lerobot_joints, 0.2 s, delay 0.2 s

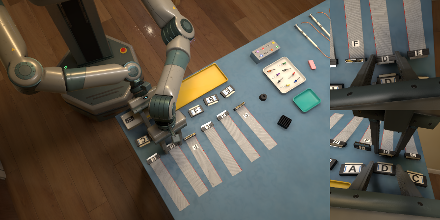R joints 75 -6 -105 79 -162 70 95, 728 211 18, 81 19 -56, 23 -97 0, 59. L joints 62 21 -50 69 -137 94 46, 797 227 15, 25 6 -97, 23 -97 0, 53. Torso joints 662. Camera 1035 117 1016, -36 12 -93, 34 94 0
{"right_j1.pos": 75.3, "right_j2.pos": -6.2, "right_j3.pos": -104.9, "right_j4.pos": 79.0, "right_j5.pos": -161.6, "right_j6.pos": 69.5, "right_j7.pos": 95.3, "right_grip.pos": 46, "left_j1.pos": 61.9, "left_j2.pos": 21.4, "left_j3.pos": -50.4, "left_j4.pos": 69.4, "left_j5.pos": -136.7, "left_j6.pos": 94.1, "left_j7.pos": 45.6, "left_grip.pos": 41, "t1.pos": 661.9}

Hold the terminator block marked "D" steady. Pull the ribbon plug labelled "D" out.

{"right_j1.pos": 75.3, "right_j2.pos": -6.1, "right_j3.pos": -104.9, "right_j4.pos": 79.1, "right_j5.pos": -161.5, "right_j6.pos": 69.5, "right_j7.pos": 95.2, "right_grip.pos": 58, "left_j1.pos": 61.2, "left_j2.pos": 24.0, "left_j3.pos": -50.6, "left_j4.pos": 78.2, "left_j5.pos": -139.6, "left_j6.pos": 94.4, "left_j7.pos": 49.8, "left_grip.pos": 33, "t1.pos": 661.9}
